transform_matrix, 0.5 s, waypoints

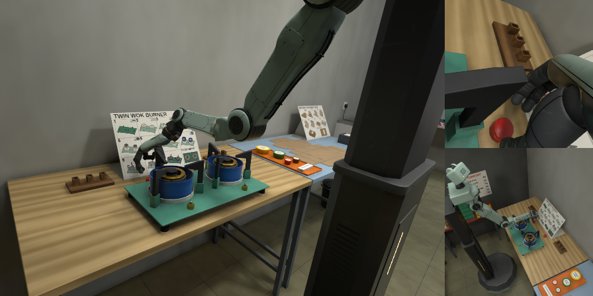R 676 129 62, 0 0 -100, 64 77 0, 51, tips 19 21 149, 31 91 150, 8 91 150, -13 48 80. Base. Camera -247 589 503, 70 -65 -30, -66 -75 10
matrix: -0.769 0.639 0.003 0.676 0.639 0.769 0.000 0.129 -0.003 0.002 -1.000 0.062; gripper: 0.051; thumb: 0.019 0.021 0.149; index: 0.031 0.091 0.150; middle: 0.008 0.091 0.150; ring: -0.013 0.048 0.080
base: 0.000 0.000 0.000

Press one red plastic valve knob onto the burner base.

matrix: -0.773 0.634 -0.001 0.677 0.634 0.773 0.001 0.129 0.002 0.000 -1.000 0.021; gripper: 0.050; ring: -0.013 0.048 0.079
